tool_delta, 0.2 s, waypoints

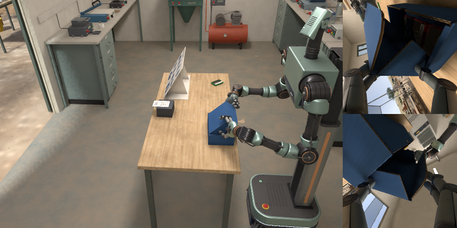R 321 1028 1561, -45 3 -89, 72 -58 -38, 107, tips 0 -63 146, 12 60 147, -12 61 147. L 262 1020 1365, -41 36 84, -15 88 -45, 66, tips 0 41 145, 12 -43 146, -12 -40 146. Base. Camera 1955, -2 56 83, 100 4 0

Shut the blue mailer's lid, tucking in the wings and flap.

R510497499498501489497t500501500i500499501m500500500 L506506500505499510499t500500500i500504500m500500500 B500500500
